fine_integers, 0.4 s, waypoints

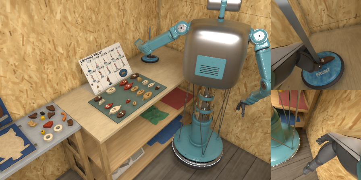R 100 -281 637, -28 3 -96, 91 34 -25, 96, tips 15 -12 123, 21 106 124, 4 106 125. L 320 604 898, 9 -33 -94, -97 -26 0, 14, tips 15 -31 125, 21 -59 125, 4 -60 125. Base. Camera -1471 -97 1950, 71 35 -61, 41 -91 -5
9959,-28124,63746,-16577,-23615,1922,9600,1506,-1200,12308,2120,10565,12424,406,10621,12530,32007,60385,89803,23032,-17616,4104,1386,1457,-3064,12465,2098,-5904,12539,396,-5996,12466,0,0,0

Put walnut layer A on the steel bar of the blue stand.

9965,-28103,63761,-16578,-23614,1928,9600,1501,-1190,12311,2123,10560,12426,403,10617,12532,31949,60393,89598,23015,-17583,4067,6599,1558,1015,12328,1605,-10401,12445,571,-4311,7664,13,8,-5
